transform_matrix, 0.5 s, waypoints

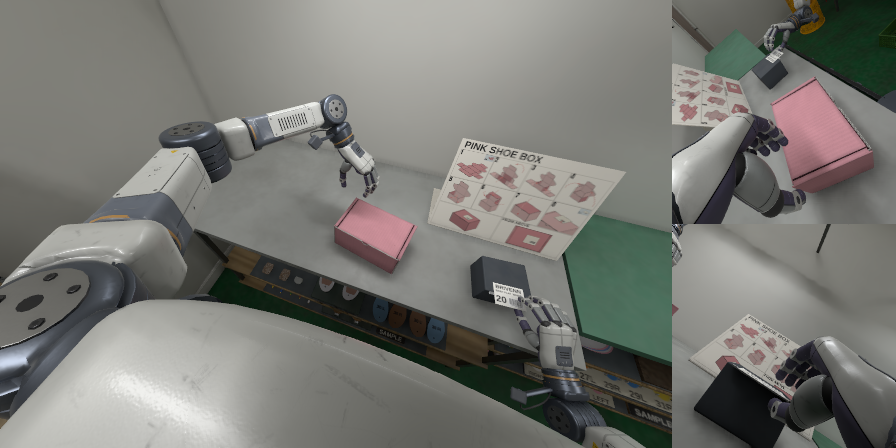R 428 -375 933, 84 26 -47, 45 14 88, 24, tips 15 28 124, 21 66 125, 4 67 125, -13 67 121, -27 69 109. L 585 138 1030, -9 1 -100, 14 99 0, 60, tips 15 -10 124, 21 -84 125, 4 -84 125, -12 -85 121, -27 -87 109. Base. Head 21 56. Camera 117 25 1534, 53 20 -83, 35 -94 0
right matrix: -0.292 0.449 0.844 0.428 0.956 0.135 0.259 -0.375 0.002 0.883 -0.469 0.933; gripper: 0.024; thumb: 0.015 0.028 0.124; index: 0.021 0.066 0.125; middle: 0.004 0.067 0.125; ring: -0.013 0.067 0.121; little: -0.027 0.069 0.109
left matrix: -0.985 0.143 -0.092 0.585 0.142 0.990 0.014 0.138 0.093 0.000 -0.996 1.030; gripper: 0.060; thumb: 0.015 -0.010 0.124; index: 0.021 -0.084 0.125; middle: 0.004 -0.084 0.125; ring: -0.012 -0.085 0.121; little: -0.027 -0.087 0.109
base: 0.000 0.000 0.000
head: 0.359 0.971

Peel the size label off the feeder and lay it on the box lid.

right matrix: -0.292 0.450 0.844 0.429 0.956 0.135 0.259 -0.375 0.002 0.883 -0.469 0.933; gripper: 0.015; thumb: 0.015 0.032 0.124; index: 0.021 0.061 0.125; middle: 0.004 0.062 0.125; ring: -0.013 0.062 0.121; little: -0.027 0.064 0.109
left matrix: -0.985 0.143 -0.092 0.584 0.142 0.990 0.014 0.138 0.093 0.000 -0.996 1.030; middle: 0.004 -0.085 0.125; ring: -0.012 -0.084 0.121; little: -0.027 -0.087 0.110
